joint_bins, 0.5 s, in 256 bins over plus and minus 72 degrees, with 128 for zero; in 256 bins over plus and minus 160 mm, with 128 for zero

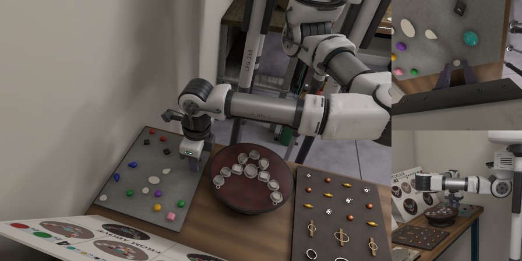R joints -31 94 95 123 89 84 -3, 586 -207 35, 0 0 -100, -100 0 0, 28. Torso joints 653. Camera 994 -75 590, -67 -22 -71, -32 95 1

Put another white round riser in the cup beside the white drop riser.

128 127 130 128 130 127 128 26 128
